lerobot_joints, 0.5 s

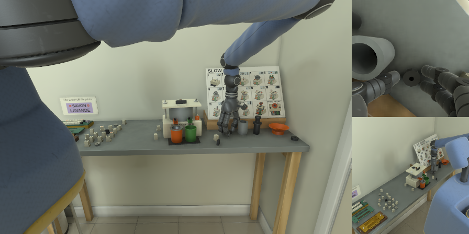R joints 103 49 -126 84 -65 11 -18, 830 -496 23, 0 0 -100, -80 61 0, 37, tips 0 -31 176, 15 29 178, -15 29 178. Torso joints 726. Base. Camera -116 -451 426, 91 24 -33, 24 -97 -4
{"j1.pos": 102.8, "j2.pos": 48.7, "j3.pos": -126.0, "j4.pos": 83.7, "j5.pos": -64.7, "j6.pos": 10.8, "j7.pos": -17.8, "grip.pos": 25, "thumb_x.pos": 0.0, "thumb_y.pos": -30.6, "thumb_z.pos": 176.2, "index_x.pos": 15.2, "index_y.pos": 29.3, "index_z.pos": 178.0, "middle_x.pos": -15.2, "middle_y.pos": 29.3, "middle_z.pos": 177.8, "t1.pos": 725.9, "forward.pos": 0.0, "left.pos": 0.0, "turn_left.pos": 0.0}

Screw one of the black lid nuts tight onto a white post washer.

{"j1.pos": 102.7, "j2.pos": 48.6, "j3.pos": -125.9, "j4.pos": 83.6, "j5.pos": -64.7, "j6.pos": 10.8, "j7.pos": -17.9, "grip.pos": 16, "thumb_x.pos": 0.0, "thumb_y.pos": -23.7, "thumb_z.pos": 176.2, "index_x.pos": 15.2, "index_y.pos": 21.0, "index_z.pos": 177.9, "middle_x.pos": -15.2, "middle_y.pos": 22.3, "middle_z.pos": 177.8, "t1.pos": 725.8, "forward.pos": 0.0, "left.pos": 0.0, "turn_left.pos": 0.0}
